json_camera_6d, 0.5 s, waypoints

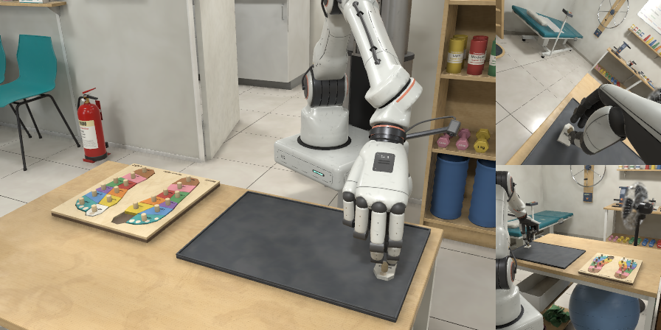R 253 154 929, 3 92 40, -35 39 -85, 16, tips 21 48 177, 34 85 178, 9 85 178, -14 57 94, -30 56 84. Camera 588, -4 -91 -40
{"arm": {"position": [0.253, 0.154, 0.929], "rotation": [0.937, 0.111, -0.331, -0.348, 0.386, -0.855], "gripper": 0.016, "thumb": [0.021, 0.048, 0.177], "index": [0.034, 0.085, 0.178], "middle": [0.009, 0.085, 0.178], "ring": [-0.014, 0.057, 0.094], "little": [-0.030, 0.056, 0.084]}}

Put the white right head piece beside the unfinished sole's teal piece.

{"arm": {"position": [0.254, 0.162, 0.932], "rotation": [0.937, 0.107, -0.332, -0.347, 0.384, -0.856], "gripper": 0.016, "thumb": [0.021, 0.047, 0.177], "index": [0.034, 0.085, 0.178], "middle": [0.009, 0.085, 0.178], "ring": [-0.014, 0.057, 0.094], "little": [-0.030, 0.056, 0.084]}}
